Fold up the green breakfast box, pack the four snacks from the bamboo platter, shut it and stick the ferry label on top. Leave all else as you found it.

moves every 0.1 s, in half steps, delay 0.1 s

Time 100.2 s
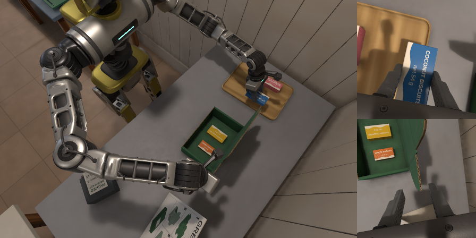C568 R526674270536593511576478439042e435627278 L591710365533591475438501421048e535675440

L397478472
L404482455
L415488436
L427494422
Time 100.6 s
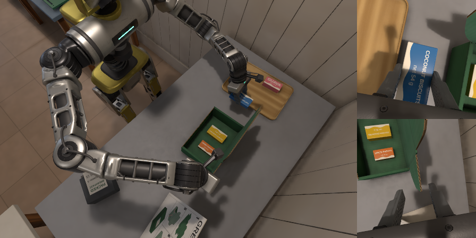C568 R526674271536593511576478439042e435627278 L570706357532591475438501421048e532679434

L435496413
L439498410
L441498410
L441500410498502500500
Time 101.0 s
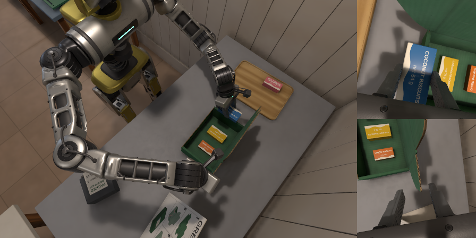C568 R526674270536593511576478439042e435627278 L557706338532592476438501421048e528680417

L445500412
L464500444
L485498479
hold
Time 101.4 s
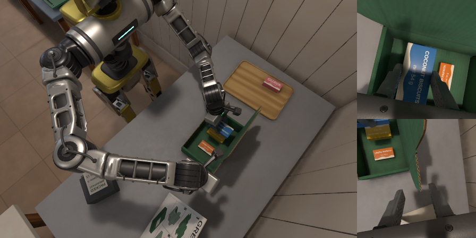C568 R526674270536593511576478439042e435627278 L548706323532591475438500422048e524678406

hold
L502530500
L502560500
L502574502e490514513
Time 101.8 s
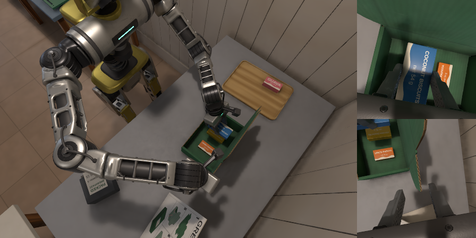C568 R526674270536593511576477439042e435627278 L548710323532591475438500422048e523680407

L500568500
L500554500
L498534500
L498516500
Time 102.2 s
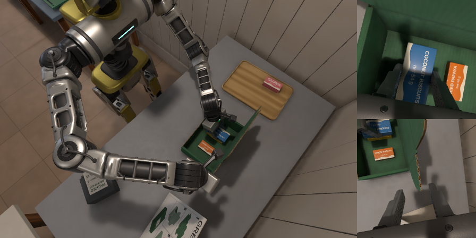C568 R526674270536593511576478439042e435627278 L548723323532591475438500422049e521682408

L498510502500500502513
hold
L502504500500500500500
hold
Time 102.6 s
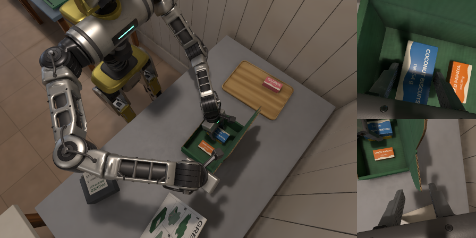C568 R526675270536593511576478439042e435627278 L548725324531592475438500422062e520682409

hold
L500498498
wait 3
L500454500
L504410503
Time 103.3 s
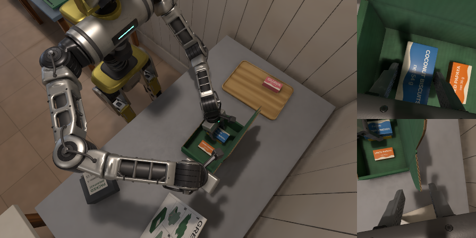C568 R526674270536593511576478439042e435627278 L548721324531592475437500422062e521682408

L523410520
L546438540502498500503
L570468557
L581486565500498500500
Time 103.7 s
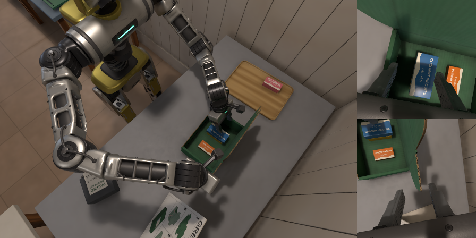C568 R526674270536593511576478439042e435627278 L556706331532592475438500421065e527678412

L586498570
L586500572500498500500e533488562
L586502572
L586502570500498500500
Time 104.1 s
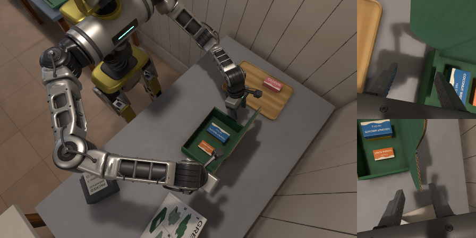C568 R526675270536593511576478439042e435627278 L575706347532591475439500421065e534676426

L586504570500498500500
L586506570500498500503
L584512570500498500500
L584514570500498500500
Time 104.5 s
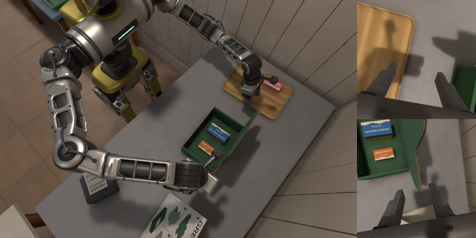C568 R526674270536593511576477439042e435627278 L593708362532592476440500420068e537673435

L584516570
L584516570500498498500
L584516570500496498500
L584516570500496500503
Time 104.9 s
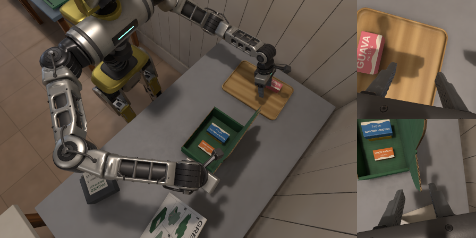C568 R526674270536593511576477439042e435627278 L610711378532592476441500419068e540669439

L586516570
L579516565
L548510540
hold
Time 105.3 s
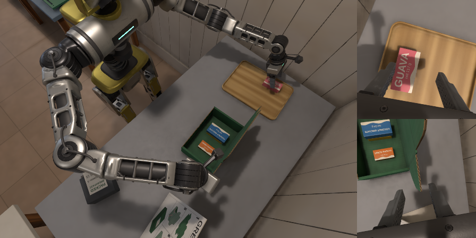C568 R526674270536593511576477439042e435627278 L625714391532592476442499419071e544663437

hold
hold
hold
hold
hold
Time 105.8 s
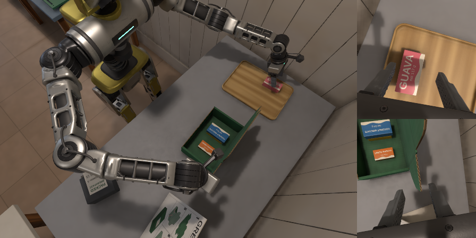C568 R526674270536593511576478439042e435627278 L625714391533592477442500419071e544663437

hold
L500544500500500498500
L498582500500502498500
L498578502
L500546500
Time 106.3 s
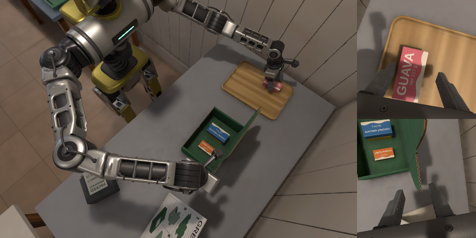C568 R526674270536593511576478439042e435627278 L625727391533591476441500419071e542665433

L500520500
hold
hold
L500500502500500500469
hold
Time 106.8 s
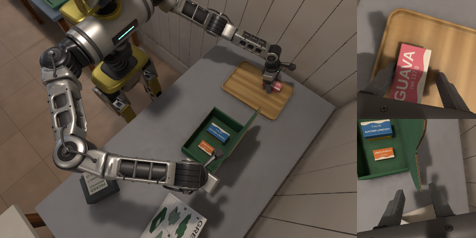C568 R526674270536593511576478439042e435627278 L625729391533591476441500419071e542665432

hold
hold
hold
L500500500500500500493
L500500500500500500504
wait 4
L495460495
L483422489
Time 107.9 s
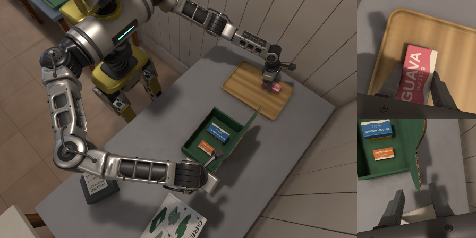C568 R526674270536593511576478439042e435627278 L625729391533591476441500419045e542666434

L455422477
L427450460e487518546
L413468450
L409472449500502502500
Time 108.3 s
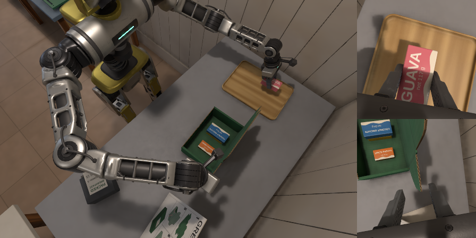C568 R526674270536593511576478439042e435627278 L614715384534591477441501419045e539669443

L407474449
L409476449
L409476445498502500500
L410478443
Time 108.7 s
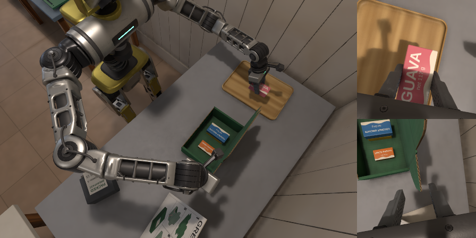C568 R526674270536593511576478439042e435627278 L595709373533591476441501419045e536673444

L414482440
L419488433
L425492425500502500500
L427496422
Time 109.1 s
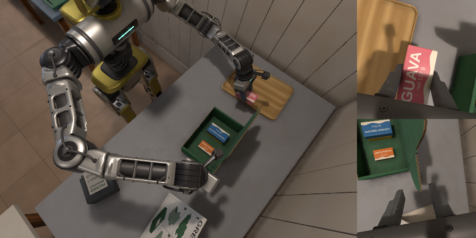C568 R526674270536593511576478439042e435627278 L577706359533591475440500420045e533677435

L429498420
L432498418500502500500
L432498418
L431498420
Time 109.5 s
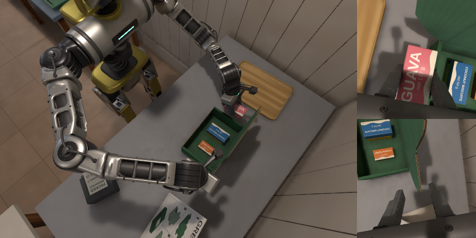C568 R526674270536593511576478439042e435627278 L563706342533591475439500421045e530679420

L431500420
L434498419500502500500
L432498418e471484427
L431498420
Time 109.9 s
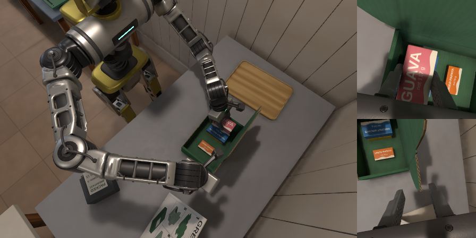C568 R526674270536593511576478439042e435627278 L549706324533591475438501421045e524677404

L431500420
L435500425
L459498451498502500500
hold
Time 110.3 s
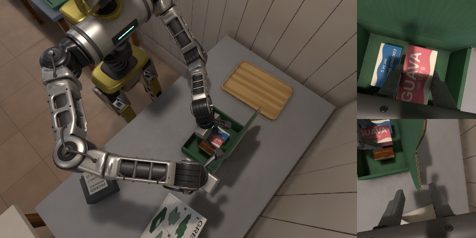C568 R526675270536593511576478439042e435627278 L535706307533591475438501422045e516673391

hold
L502498502500500502500
hold
L500504500
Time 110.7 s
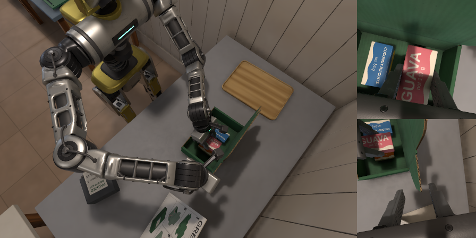C568 R526674270536593511576478439042e435627278 L535706307532591475438500422045e516673391

L500530500
L498560500
L498574500
L500574502
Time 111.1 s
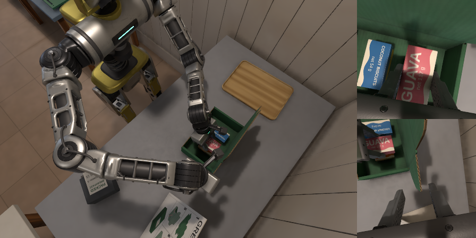C568 R526674270536593511576478439042e435627278 L535714307532591475438500422045e514676392

L500556502
L500536500
L500514500
L500504500502500500512
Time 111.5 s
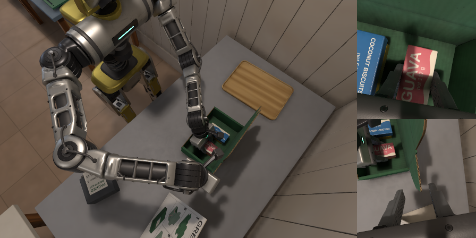C568 R526674270536593511576478439042e435627278 L535725307532591475438500422045e512678393

hold
L500500500
hold
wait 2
L500456500
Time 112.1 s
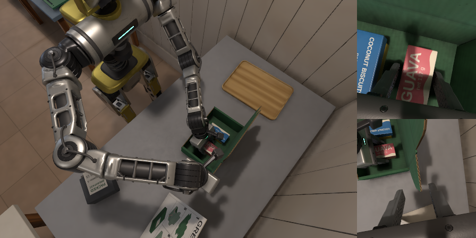C568 R526674270536593511576478439042e435627278 L535725307532592475438501422057e512678392

L502412502500502500500e525480498
L509394509498508498500e538478506
L517408521497516493500
L528424531497526491500
